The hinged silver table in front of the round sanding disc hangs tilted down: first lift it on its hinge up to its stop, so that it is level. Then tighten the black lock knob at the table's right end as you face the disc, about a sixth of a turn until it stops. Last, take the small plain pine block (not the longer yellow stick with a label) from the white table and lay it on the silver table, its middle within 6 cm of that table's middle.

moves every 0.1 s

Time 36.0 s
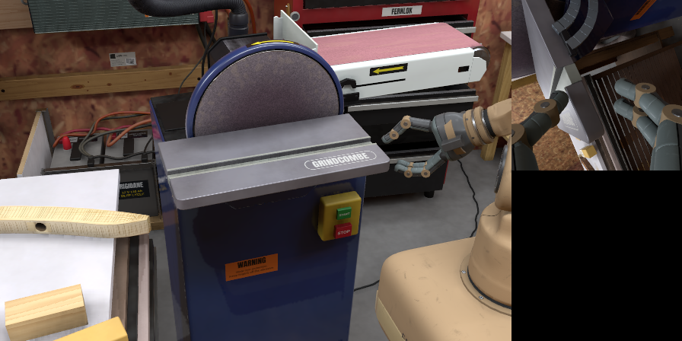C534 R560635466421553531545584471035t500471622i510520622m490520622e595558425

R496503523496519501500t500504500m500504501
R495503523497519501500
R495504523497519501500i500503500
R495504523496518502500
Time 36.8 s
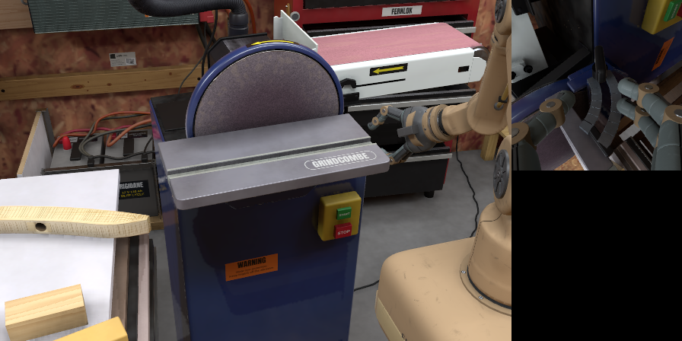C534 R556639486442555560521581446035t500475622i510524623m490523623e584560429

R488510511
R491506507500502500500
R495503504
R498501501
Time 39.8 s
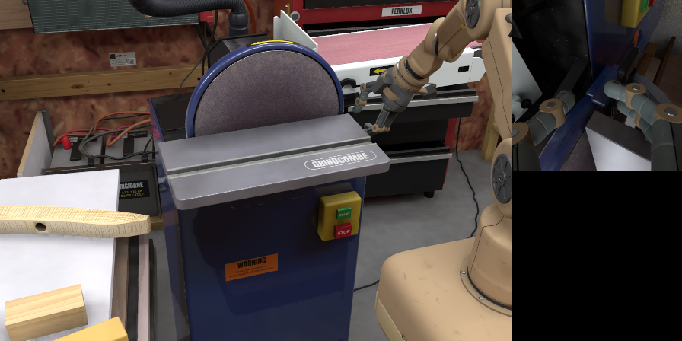C534 R551634496454581535524550417025t500475622i510505617m490524623e577560430

R509473482501497499500t500499500i500511504m500502500
R505471476503494499500t500493500i500529509m500507500
R499473472504490498500t500488500i500533509m500513500
R490478468505485497500t500486500i500529503m500514500
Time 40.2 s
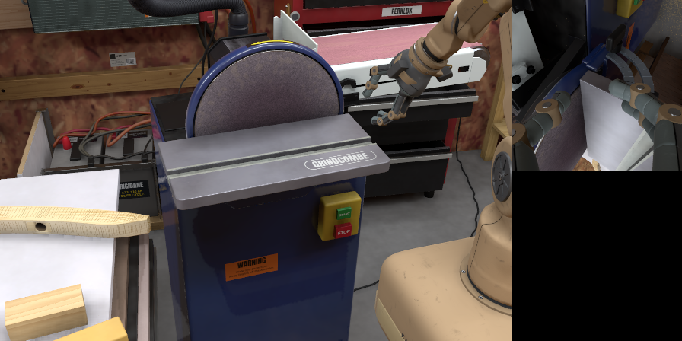C534 R554622486453581535532553422042t500469622i510521623m490530623e578548421

R482484464507481496500
R476489462509478496500
R472492461510476497500i500505500
R468494463510475497500
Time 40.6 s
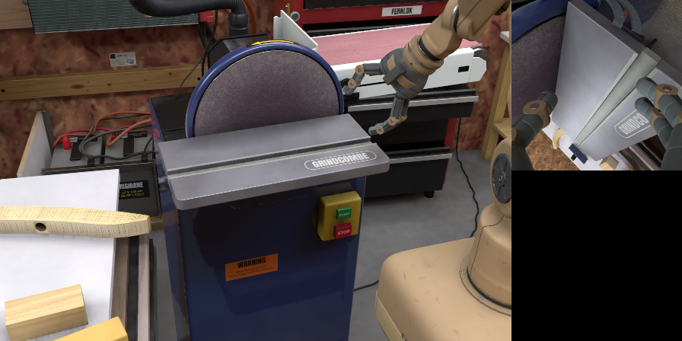C534 R546616472448580531554559440065t500460622i510538623m490539623e576540409

R465496467510475497500
R462498470511476497500
R459499472511476498500
R457500474511476499500
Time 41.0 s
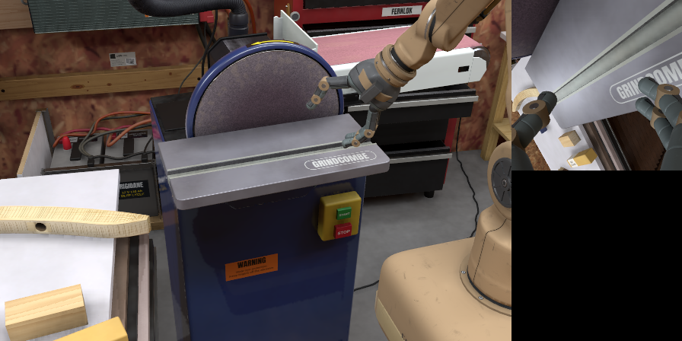C534 R529614456441577524574563477066t500459622i510540623m490539623e571537403

R456500475512476499500
R455500475513477500500
R455501475513477500500
R455501475513477500500
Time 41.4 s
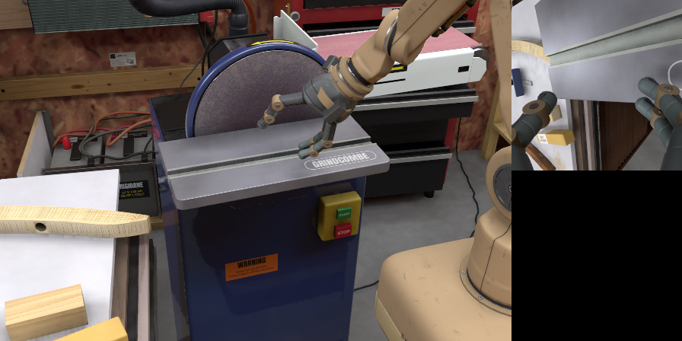C534 R512614447436575518577563511066t500459622i510540623m490539623e566537401

R455500475514477501500
R456501475514477502500
R456501476514478502500
R456501476515478502500
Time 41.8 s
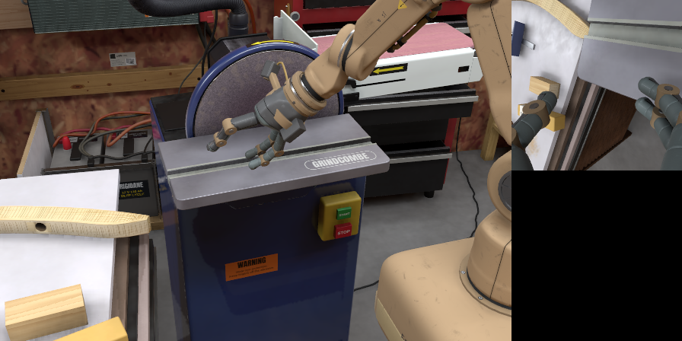C534 R491615434430570510564556552066t500459622i510540623m490540623e558539400

R456502475515478503500
R457504474515479503500
R458507473516479504500
R461512472516479504500
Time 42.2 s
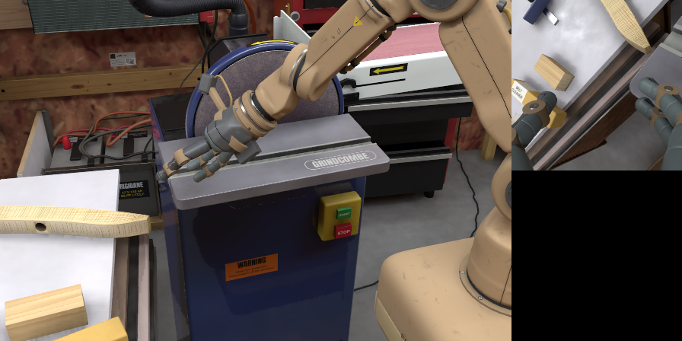C534 R473616423425566503541542581066t500459622i510540623m490540623e548543399

R463516471516480504500
R464519470517480505500
R465521470517480505500
R466522470517480505500
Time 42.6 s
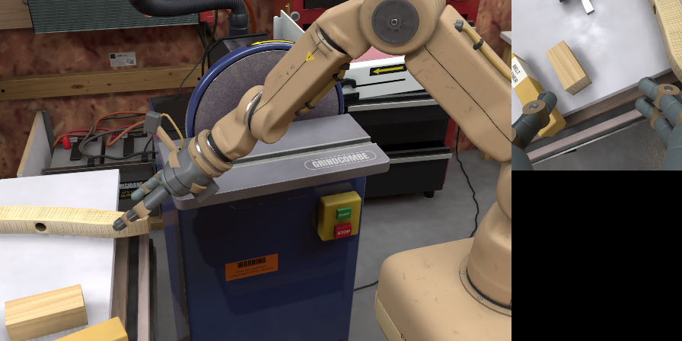C534 R458624410421561496512521597066t500459622i510540623m490540623e537552397

R467522470517481506500
R471520472516484506500
R475517476514486505500
R480513482510489504500
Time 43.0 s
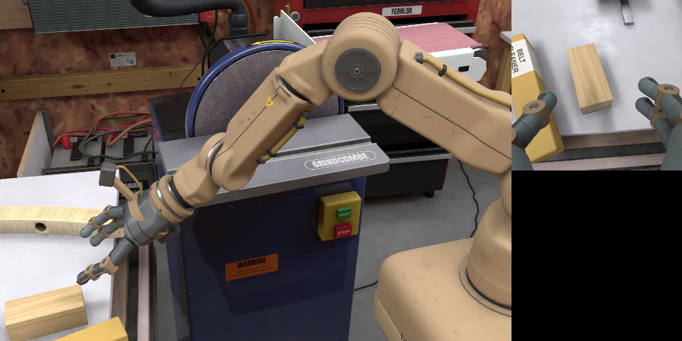C534 R445632398418557491487497599066t500459622i510540623m490540623e528562394

R486510488507492503500
R493505494504496501500
R498502498
hold
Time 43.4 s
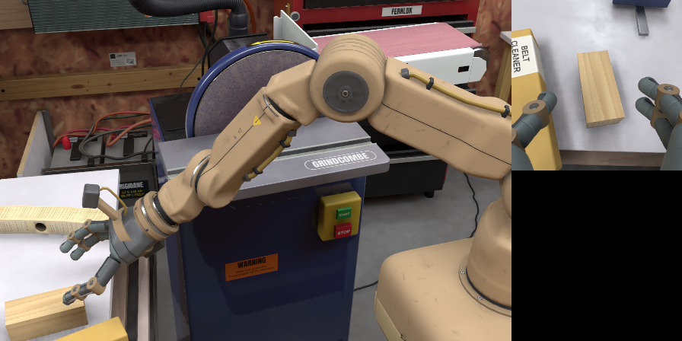C534 R441634394418556489480490597066t500459622i510540623m490540623e526566392

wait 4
R500500501
hold
hold
hold
R496506501t500502500i500499500m500499500
R491513501t500508500i500495500m500495500
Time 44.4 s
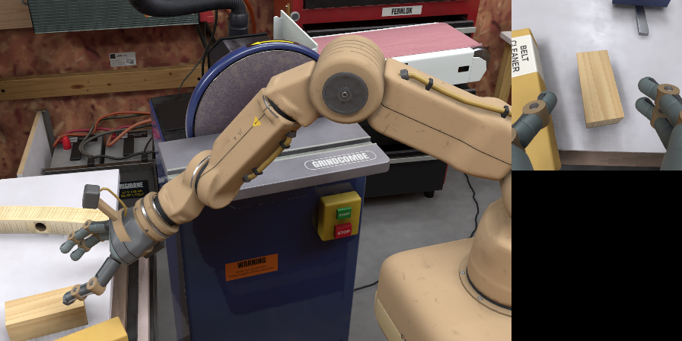C534 R441635395418555489480490598066t500459622i510540623m490539623e525567393

R485522501t500502500i500498500m500498500
R482528501t500505500i500496500m500496500
R483529500t500498500i500499500m500501500
R485525499i500500499m500501500
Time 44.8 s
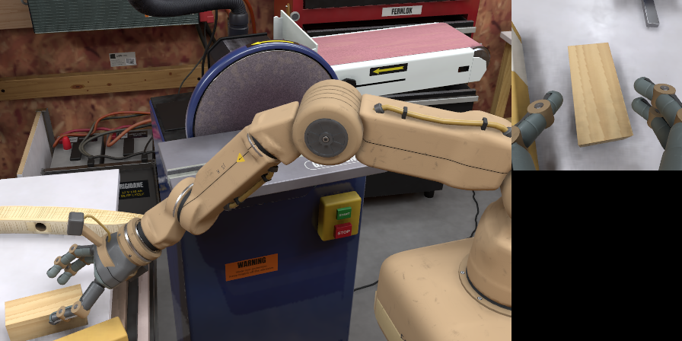C534 R434647395418556488480490597058t500464622i510536623m490536623e521581393

R490517498i500501500m500501500
R495510499t500503500i500497500m500497500
R497505500t500505500i500495500m500495500
R497503500t500505500i500495500
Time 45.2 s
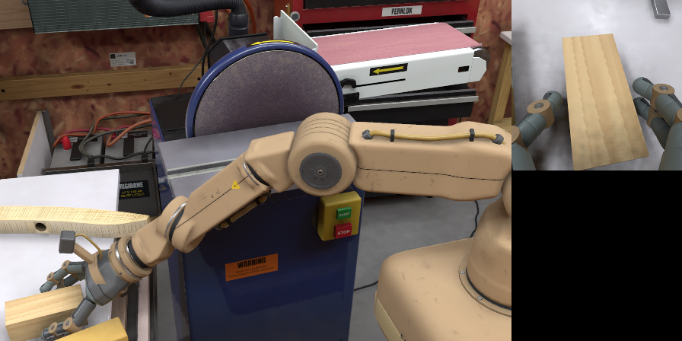C534 R431652394418556488480490597056t500465622i510535623m490535623e520589392

Rt500505500i500495500m500495500
Rt500505500i500495500m500495500
Rt500505500i500495500m500495500
Rt500505500i500495500m500495500
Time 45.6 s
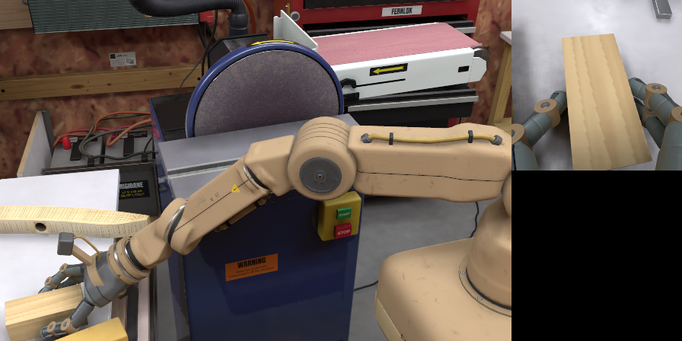C534 R431652394418555489480490597045t500470622i510529623m490529623e520590392

R500499500t500500501i500499500m500495500
R500498500t500506499i500496499m500496499
R500493500t500519495i500486497m500487497
R500487501t500531488i500478494m500479494
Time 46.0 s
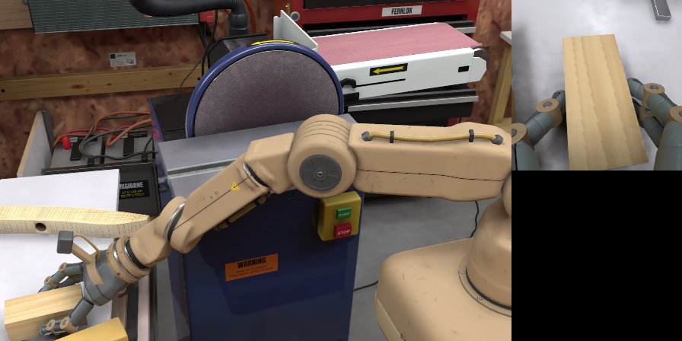C534 R431652394418556489480490598042t500471623i510528623m490527623e520589392

R500480501t500533485i500475492m500475492
R500476500t500533485i500474491m500474491
R500479500i500473491m500473491
R500485500
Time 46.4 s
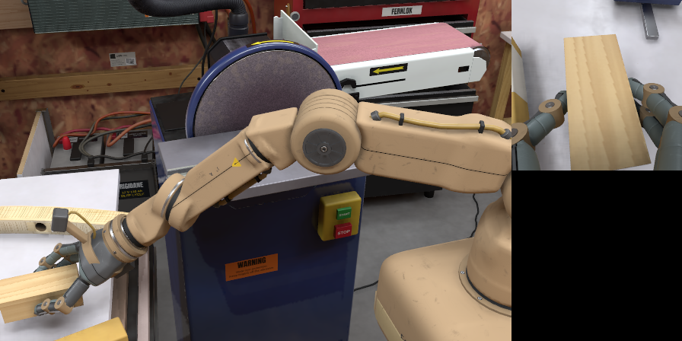C534 R431642394418556489480490597039t500474622i510527623m490527623e521581392

R500492501
hold
hold
hold
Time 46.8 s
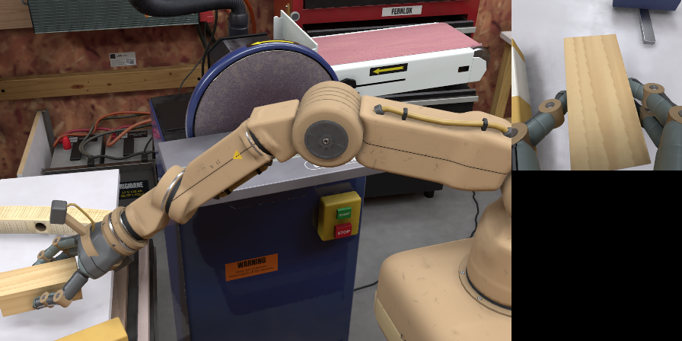C534 R431640394418556489480490597039t500474622i510527623m490527623e521579392

R504496503
R509492507
R516487513
R522482519
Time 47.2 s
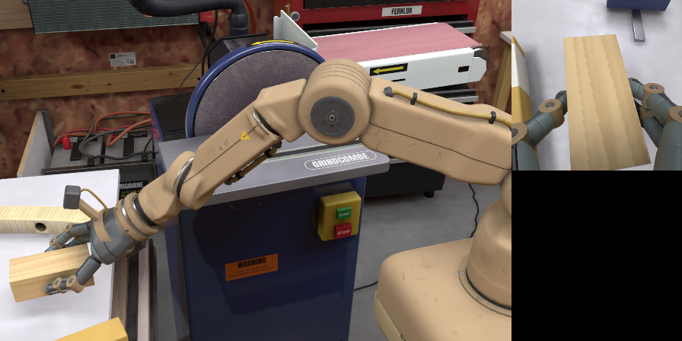C534 R436636398418555489480490598039t500474622i510527623m490527623e523573394

R528477524
R532474527
R534473528
R535474529
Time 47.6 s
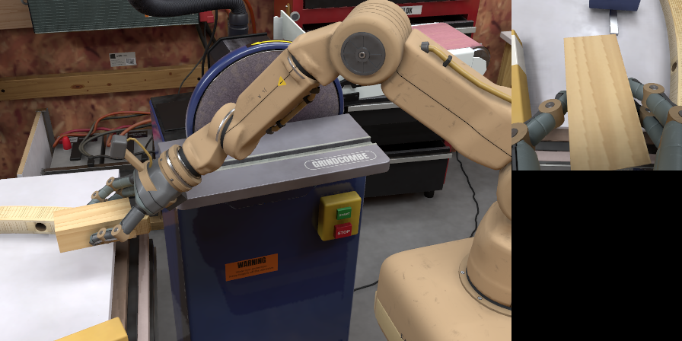C534 R450624410417555489480490598039t500474622i510527623m490527623e532559399

R536478529
R537483530
R538489532
R539495533499500500500
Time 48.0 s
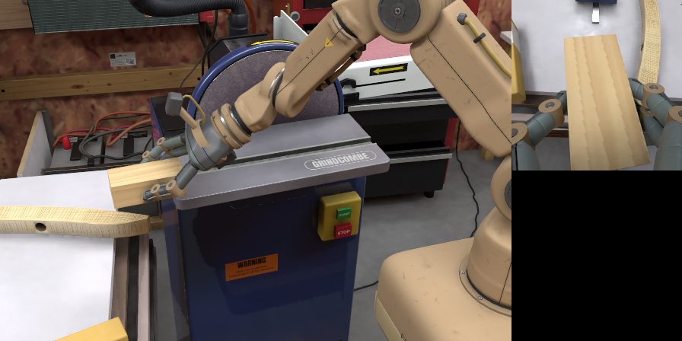C534 R467618423417555488480490598039t500474622i510527623m490527623e543550405

R540499533
R541501534
R541501534
R540501534
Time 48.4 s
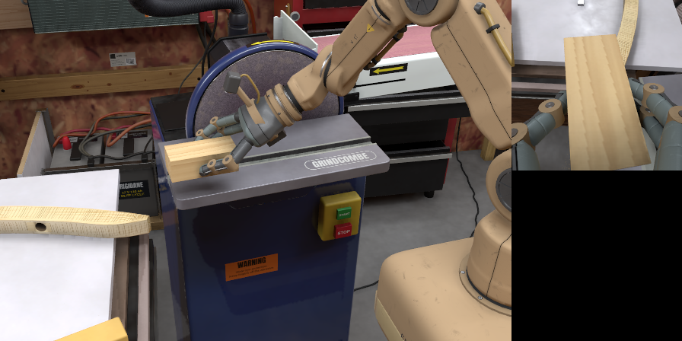C534 R485617438417554488480491598039t500474622i510527623m490527623e552549413

R540502534
R540503533
R537505531500500499500
R533509528
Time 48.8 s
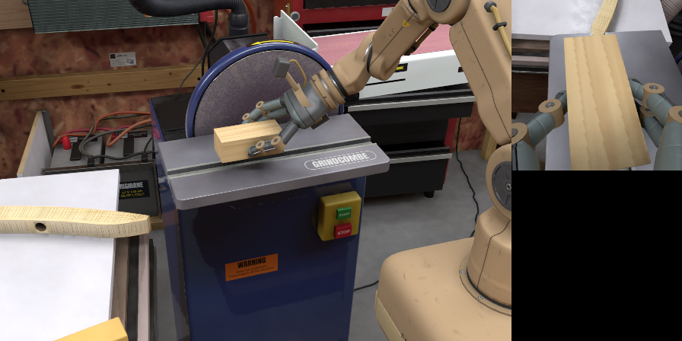C534 R500618451417555488480491598039t500474622i510527623m490527623e561552421

R527512522
R520514517500500499500
R513514511
R507511507
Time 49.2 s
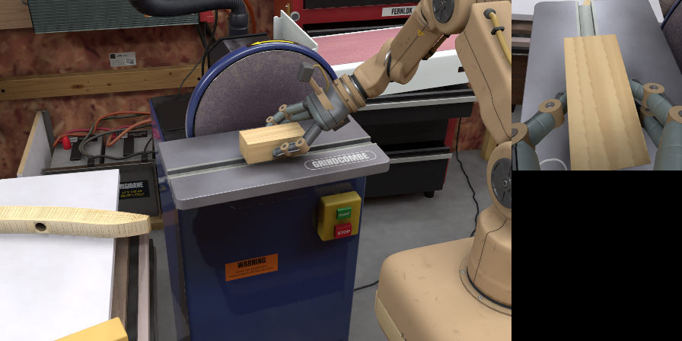C534 R510625459417555487480492598039t500474622i510527623m490527623e565557427

R503507503
R500504500
hold
hold
R499500500
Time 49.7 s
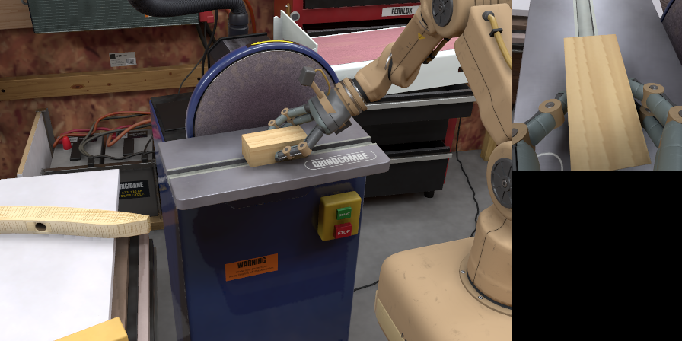C534 R510626459417555488480492598039t500474622i510527623m490527623e566559428

hold
Rt500525491i500479495m500479494
Rt500509498i500493499m500493499
R499499499t500499500i500501500m500501500
Rt500499500i500501500m500501500
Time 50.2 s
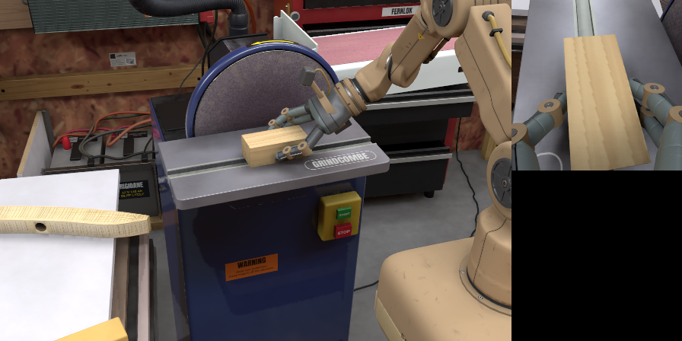C534 R510626459418555488480492598041t500473622i510528623m490528623e566559428

R499498500t500499500i500502500m500502500
R501495501t500499500i500502500m500502500
R504490501t500494500i500505500m500505500
R508483501t500487500i500510500m500510500
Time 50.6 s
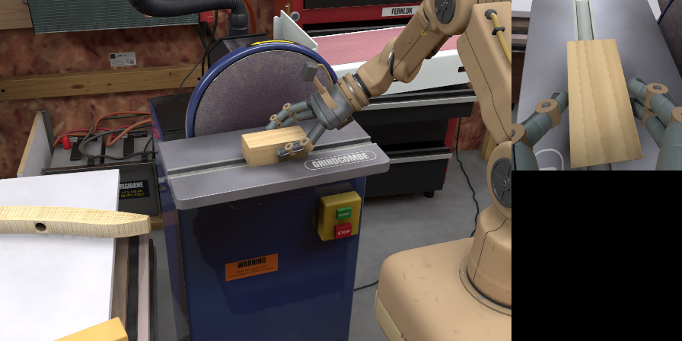C534 R511623460418555488480491598047t500470622i510531623m490531623e566558427

R512476501t500485500i500514500m500513500
R516471499i500510500
R517470497
R514475495
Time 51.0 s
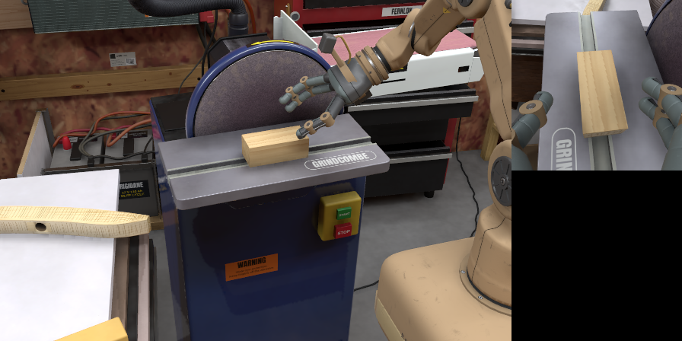C534 R518611460418555488480491598073t500456622i510543623m490543623e571551422

R509483495
R504492497
hold
hold
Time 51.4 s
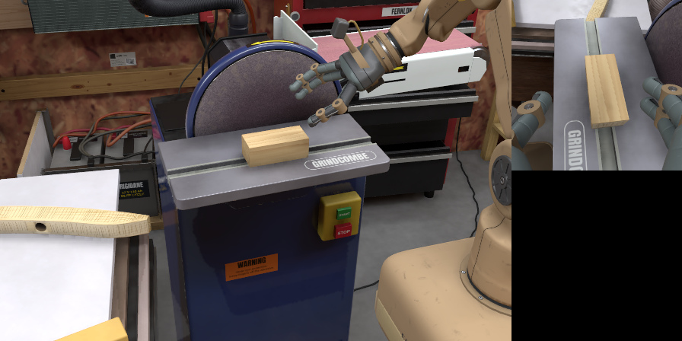C534 R521607458418555488480492598074t500455622i510544623m490544623e572548420

hold
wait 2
R498500499
hold
hold
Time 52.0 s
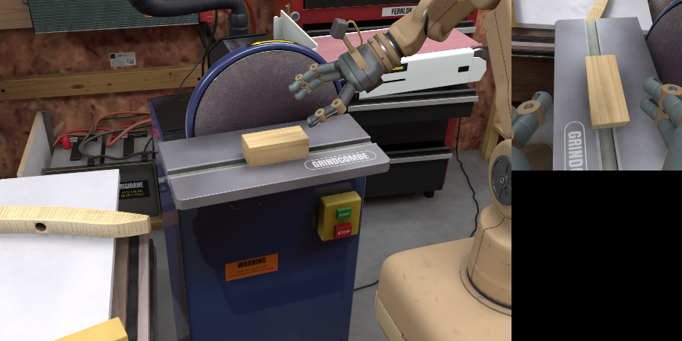C534 R521607458418555488480492598074t500455622i510544623m490544623e572548420

hold
hold
hold
hold
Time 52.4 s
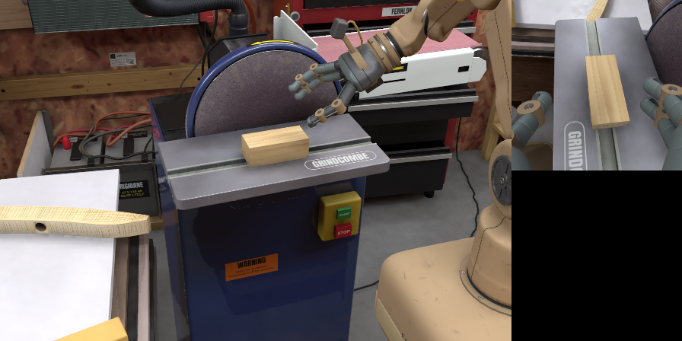C534 R521607458418555488480492598074t500455622i510544623m490544623e572548420

hold
hold
hold
hold
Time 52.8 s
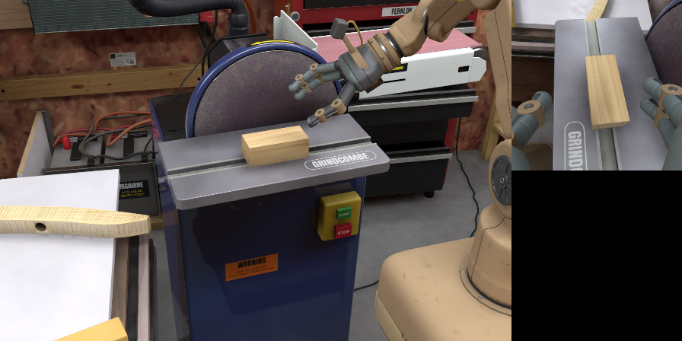C534 R521607458418555488480492598074t500455622i510544623m490544623e572548420

hold
hold
hold
hold
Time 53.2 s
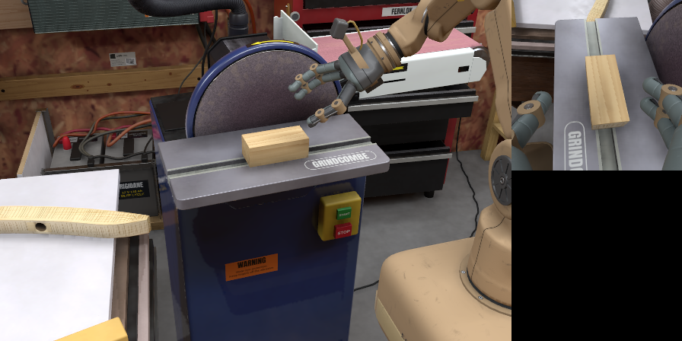C534 R521607458418555488480492598074t500455622i510544623m490544623e572548420

done
